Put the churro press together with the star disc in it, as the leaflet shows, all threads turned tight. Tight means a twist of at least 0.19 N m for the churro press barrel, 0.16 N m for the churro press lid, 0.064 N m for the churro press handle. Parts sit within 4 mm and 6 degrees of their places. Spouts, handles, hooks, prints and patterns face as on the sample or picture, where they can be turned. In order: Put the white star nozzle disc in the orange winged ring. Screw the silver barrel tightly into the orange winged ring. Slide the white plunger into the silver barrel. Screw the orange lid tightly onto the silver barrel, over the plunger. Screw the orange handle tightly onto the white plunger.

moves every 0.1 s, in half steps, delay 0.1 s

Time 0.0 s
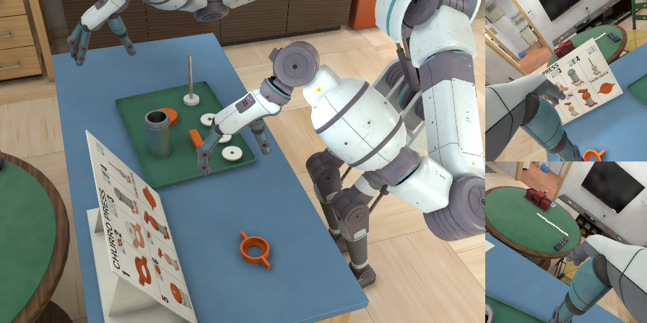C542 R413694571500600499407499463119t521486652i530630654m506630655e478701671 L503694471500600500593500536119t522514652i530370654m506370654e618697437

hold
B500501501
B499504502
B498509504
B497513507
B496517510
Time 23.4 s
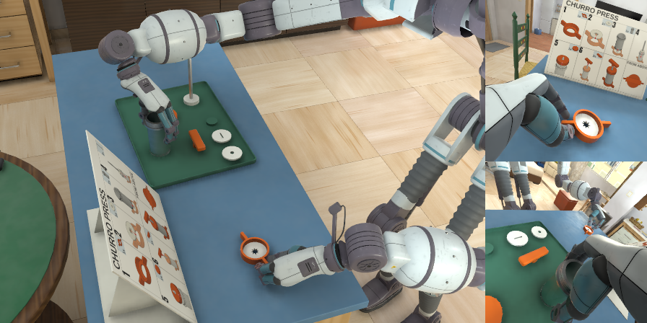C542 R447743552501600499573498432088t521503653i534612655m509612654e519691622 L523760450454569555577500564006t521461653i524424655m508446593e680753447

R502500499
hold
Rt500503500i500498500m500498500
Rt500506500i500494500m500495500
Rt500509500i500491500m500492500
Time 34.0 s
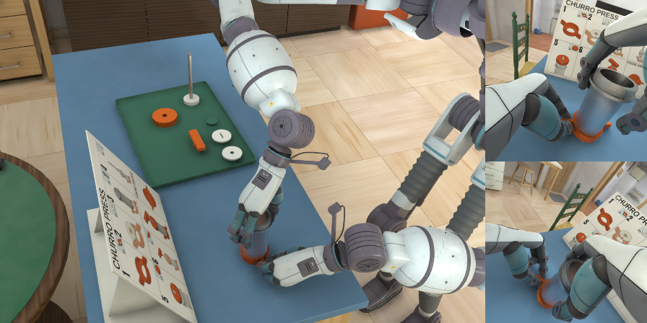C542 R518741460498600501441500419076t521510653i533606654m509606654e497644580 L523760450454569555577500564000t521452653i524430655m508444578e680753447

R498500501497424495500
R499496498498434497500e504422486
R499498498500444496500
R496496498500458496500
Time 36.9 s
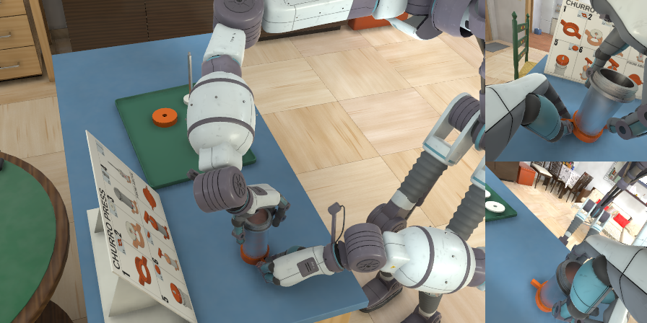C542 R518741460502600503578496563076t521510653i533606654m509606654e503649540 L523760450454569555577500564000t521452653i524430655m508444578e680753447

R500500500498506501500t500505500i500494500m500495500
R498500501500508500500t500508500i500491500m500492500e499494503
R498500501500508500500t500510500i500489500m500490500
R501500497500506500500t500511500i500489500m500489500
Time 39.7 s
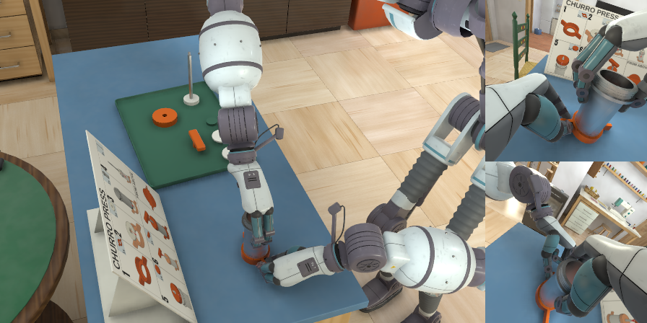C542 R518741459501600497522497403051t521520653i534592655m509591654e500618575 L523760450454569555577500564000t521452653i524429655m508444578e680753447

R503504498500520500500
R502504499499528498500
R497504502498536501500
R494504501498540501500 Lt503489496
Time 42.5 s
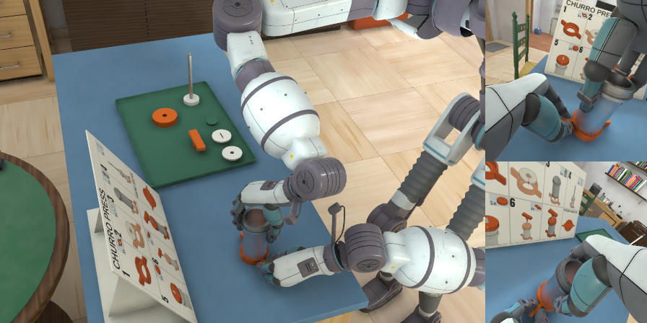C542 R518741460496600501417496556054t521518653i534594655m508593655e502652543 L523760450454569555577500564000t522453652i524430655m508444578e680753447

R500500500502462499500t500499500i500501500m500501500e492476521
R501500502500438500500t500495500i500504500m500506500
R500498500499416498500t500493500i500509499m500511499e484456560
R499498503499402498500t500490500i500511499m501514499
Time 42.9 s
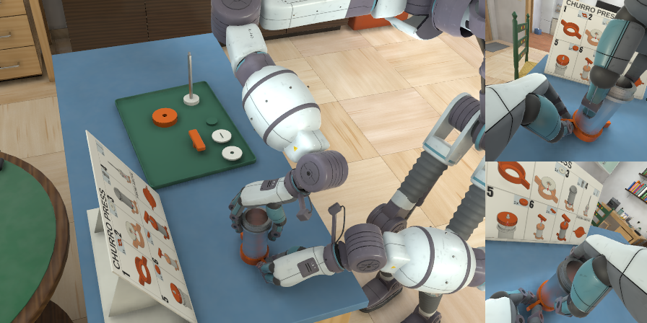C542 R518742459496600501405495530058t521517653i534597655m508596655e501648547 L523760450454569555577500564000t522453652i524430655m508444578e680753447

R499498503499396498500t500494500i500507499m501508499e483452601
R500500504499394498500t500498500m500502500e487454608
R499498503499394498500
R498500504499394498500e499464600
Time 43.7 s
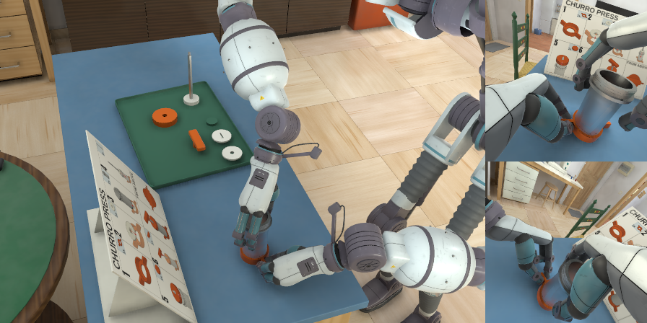C542 R518742460498600498462498408076t521510653i534607654m509606654e498628580 L523760450454569555577500564000t522453652i524430655m508444578e680753447

R495494499498454497500
R496498500499478498500
R497498499501486497500e507470477
R499500498501486497500
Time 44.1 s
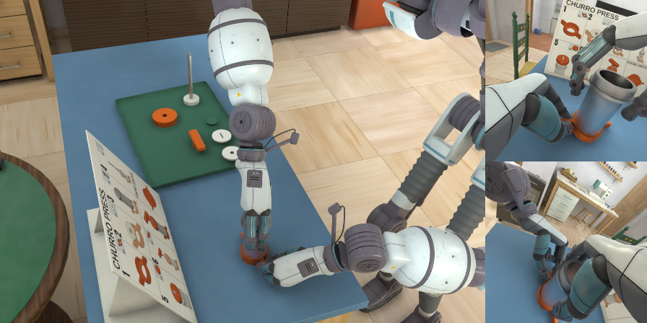C542 R518741460500600497498497400076t521510653i534607654m509606654e500614573 L523760450454569555577500564000t522453653i524430655m508444578e680753447

R499498498500488500500
R501500502502488499500e507480477
R500500500502486499500e503492489
R497500499500488500500e501498497
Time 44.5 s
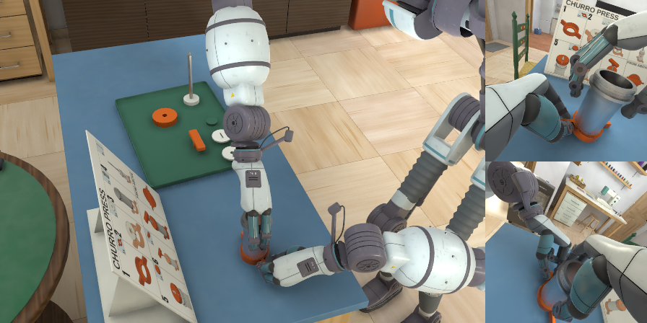C542 R518741460501600497508497400076t521510653i534607654m509606654e502609568 L523760450454569555577500564000t522453653i524430655m508444578e680753447

R498502501501488502500e497510506
R501500502500486500500e495516515
R503500498499486498500e490534522
R503502498499486498500
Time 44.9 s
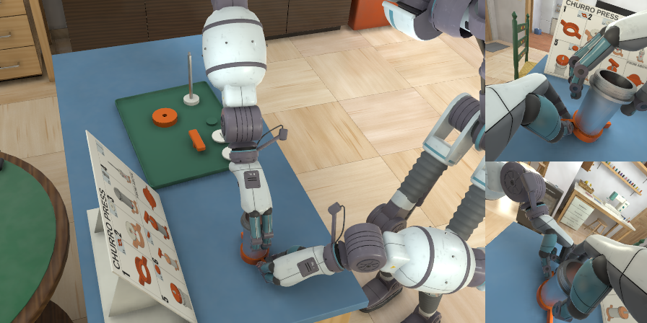C542 R518741460501600498518497402076t521510653i534607654m509606654e502610569 L523760450454569555577500564000t522453653i524430655m508444578e680753447

R498500501500486500500
R500504504500486500500
R498498501500486500500
R500500500500478500500
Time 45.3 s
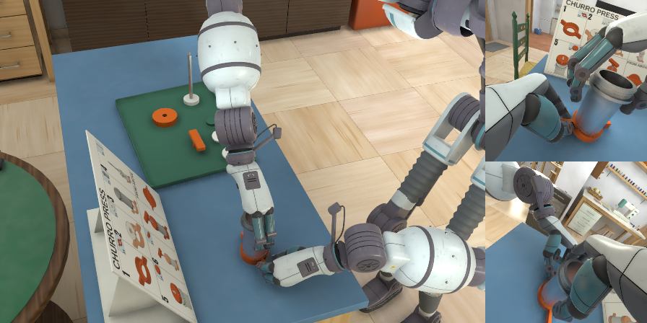C542 R518741460502600498528497404076t521510653i534607654m509606654e499621577 L523760450454569555577500564000t522453653i524430655m508444578e680753447

R500502500502460499500
R498502501501446497500e494590513
R498500501499440498500
R499500498499426498500e498558462
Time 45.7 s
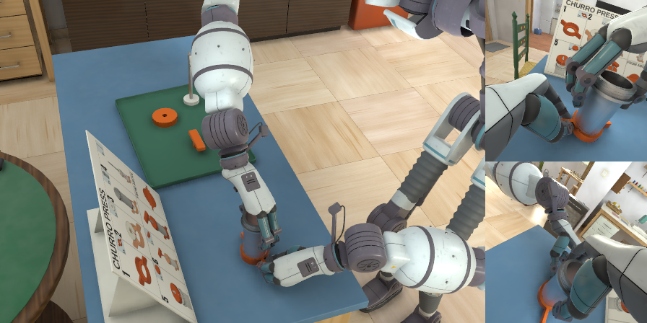C542 R518741460502600499552498415076t521510653i534607654m509606654e498637582 L523760450454569555577500564000t522453653i524430655m508444578e680753447

R501500497502408499500
R502500496502398499500e504534400
R502502496502396499500
R501500495503394501500e516506377
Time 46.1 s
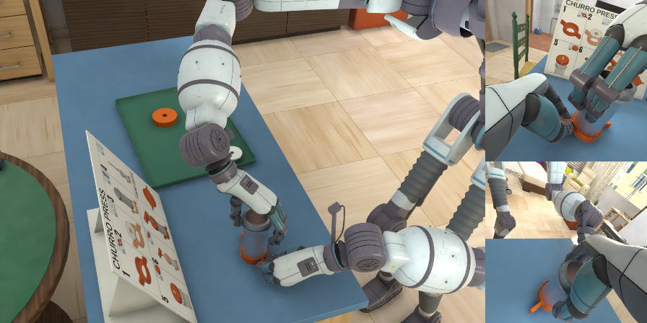C542 R518741460504600499593496462076t521510653i534607654m509606654e497648570 L523760450454570555577500564000t522453653i524430655m508444578e680753447

R502502496504394502500
R500496496504408502500e522490395
R502502499505426501500
R499498498504456502500
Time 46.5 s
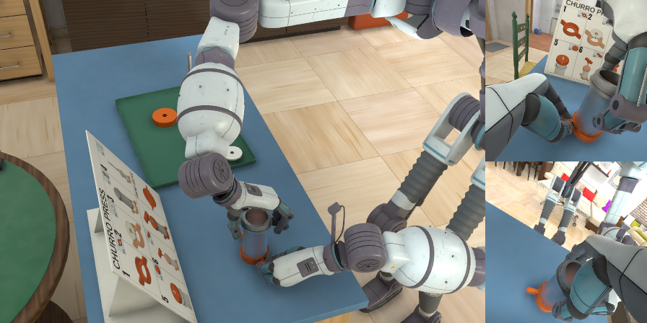C542 R518741460504600501594496535076t521510653i534607654m509606654e501649548 L523760450454569555577500564000t522453653i524430655m508444578e680753447

hold
R498500501502496503500
hold
R502500499501500502500t501502500i500498500m500499500
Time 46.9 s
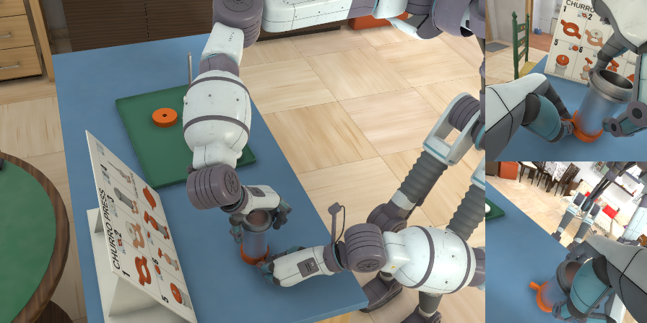C542 R518741460503600503585496552076t521510653i534607654m509606654e502649542 L523760450454569555577500564000t522453653i524430655m508444578e680753447

R501500497501504502500t501505500i500494500m500496500
R500500500500506500500t500509500i500491500m500492500
R500500500500506500500t500511500i500489500m500490500
R500500500500508500500t500511500i500489500m500489500
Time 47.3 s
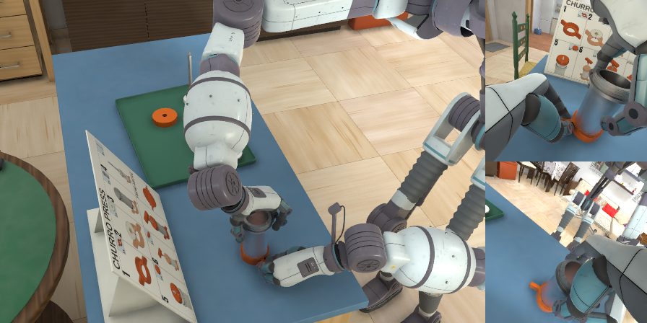C542 R518741460502600504586496551067t522514653i534601654m509602654e502649542 L523760450454569555577500564000t522453653i524430655m508444578e680753447

R500500500500508500500t500499500i500500501m501500500e498494504
R500500500498508501500t500505499i499500500m500500499
R500500500498518501500t501515497i499495499m500496498
R500502500500534500500t502524496i499489498m500490498
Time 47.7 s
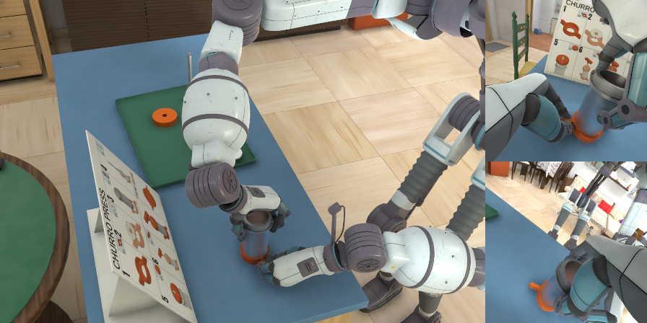C542 R518741459502600503589496546057t521519653i534596655m509597654e502648543 L523760450454569555577500564000t522453653i524430655m508444578e680753447

R499502503499554498500e487504554
R499502503497574499500t502524496i499484498m500488498
R499504503498588501500m499488498e483498593 Lt502489497i502514495
R499504503498594501500
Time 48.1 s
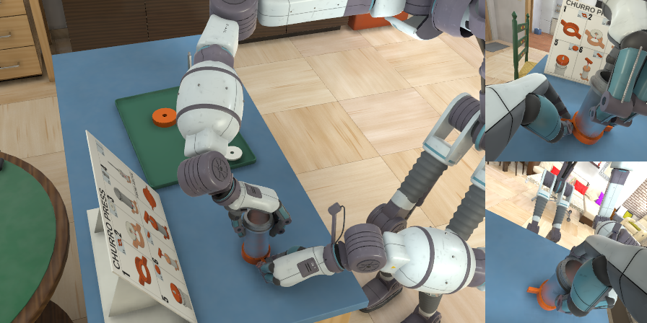C542 R518741459503600502599497510051t521523653i534595654m509594654e499649554 L523760450454569555577500564000t521453652i524430655m508444578e680753447

R498506501497598499500t503525495e489486604
R498506501496600500500
R498506501497592502500e497466583
R500506500496582500500
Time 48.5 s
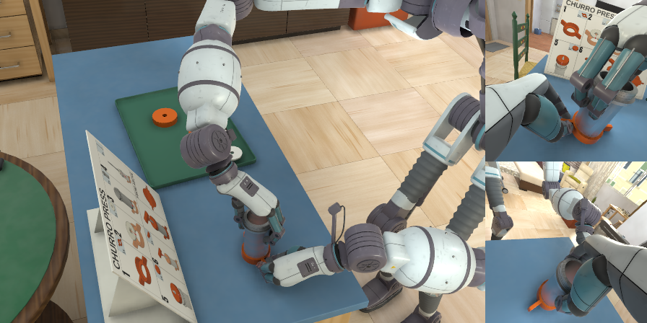C542 R518742459503600500582498443050t521522653i535593654m508592654e497646574 L523760450454569555577500564000t521453653i524430655m508444578e680753447

R499506498496568500500e501444534
R500506500497544502500
R502506499498522501500
R501506497498514501500
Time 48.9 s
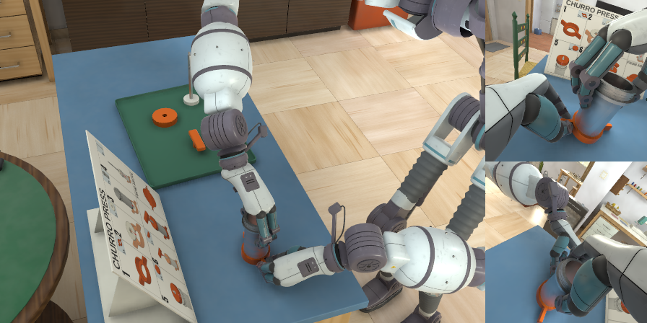C542 R518742460502600497546497411050t521522653i535593654m508592654e498635582 L523760450454569555577500564000t521453653i524430655m508444578e680753447

R499506498500512500500
R499506498500510500500
R499506498498510501500
R499506498499512503500
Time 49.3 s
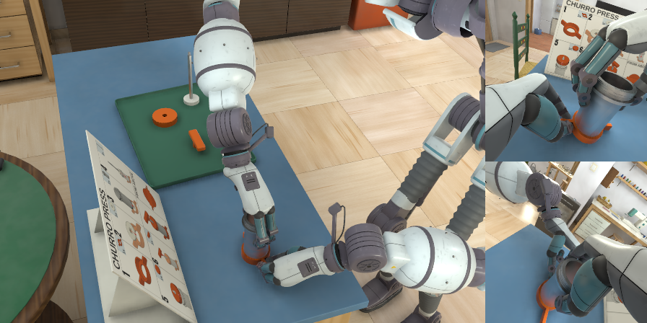C542 R518742459503600497537496407050t521521653i534593654m508592654e498631582 L523760450454569555577500564000t521453653i524430655m508444578e680753447

R501506497501512502500
R501506497500510500500
R499504498498510501500t504527495
R500504500498512501500
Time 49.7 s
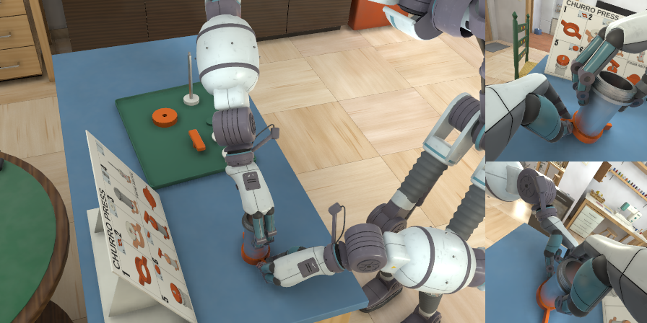C542 R518742459502600497529496404050t521521653i534593655m508592654e498625579 L523760449454569555577500564000t521453653i524430655m508444578e680753447

R501506497501512502500e509446455
R502506496501510502500e514440448
R501504497500510500500
R501504502500510500500e510462469
